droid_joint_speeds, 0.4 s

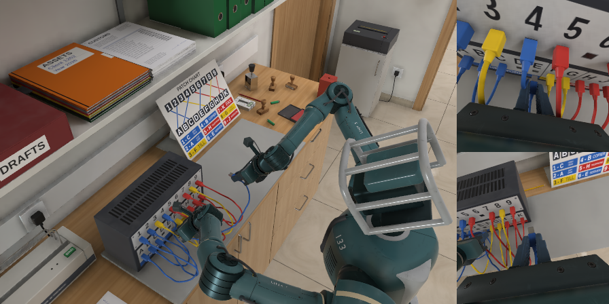R joints 128 40 -118 123 -110 73 96, 493 -171 214, 66 -12 -74, -19 -98 0, 14. L joints 106 12 -123 84 -114 47 79, 622 22 84, 63 -10 -77, -17 -99 -1, 14. Torso joints 401. Base. Camera 145 698 1150, 30 -69 -66, -92 -40 0

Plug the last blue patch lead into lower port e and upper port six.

[0.00, 0.00, 0.00, 0.00, 0.00, 0.00, 0.00, 1.00, -0.04, -0.02, 0.02, -0.11, 0.03, -0.06, -0.10, 1.00, 0.000, 0.000, 0.000, 0.000]
